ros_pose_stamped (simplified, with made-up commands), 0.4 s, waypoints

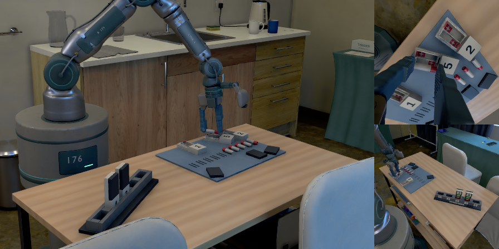R 288 526 58, 14 10 -99, 78 61 17, 48. Base. Camera 1773 -577 697, -80 51 -32, 53 84 2
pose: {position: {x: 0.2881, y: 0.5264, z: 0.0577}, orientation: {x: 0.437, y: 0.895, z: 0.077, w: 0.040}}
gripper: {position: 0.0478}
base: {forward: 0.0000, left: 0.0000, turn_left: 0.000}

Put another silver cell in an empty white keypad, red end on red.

pose: {position: {x: 0.2886, y: 0.5266, z: 0.0545}, orientation: {x: 0.436, y: 0.896, z: 0.076, w: 0.040}}
gripper: {position: 0.0452}
base: {forward: 0.0002, left: -0.0001, turn_left: 0.000}
